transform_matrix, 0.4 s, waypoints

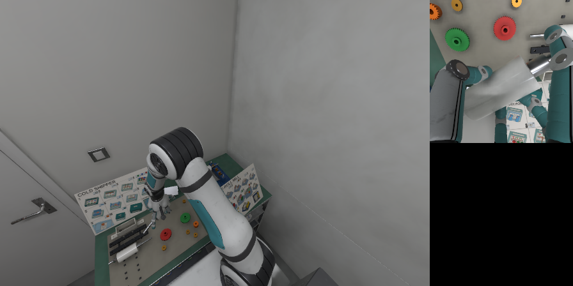R 545 162 234, 16 6 -99, 83 54 16, 49, tips 0 -34 147, 89 -29 145, 18 26 146, -19 25 145, -89 -29 145. Base. Camera 16 140 1033, 67 -44 -60, -55 -83 0
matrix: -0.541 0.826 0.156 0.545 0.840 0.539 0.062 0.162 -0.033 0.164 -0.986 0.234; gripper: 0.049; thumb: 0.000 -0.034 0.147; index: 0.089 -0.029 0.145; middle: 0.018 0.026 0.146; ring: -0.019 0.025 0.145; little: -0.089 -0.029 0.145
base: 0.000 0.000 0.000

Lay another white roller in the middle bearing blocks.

matrix: -0.108 0.982 0.156 0.565 0.987 0.088 0.132 0.109 0.115 0.169 -0.979 0.237; gripper: 0.034; thumb: -0.001 -0.009 0.134; middle: 0.014 0.008 0.138; ring: -0.014 0.005 0.137; little: -0.089 -0.029 0.146
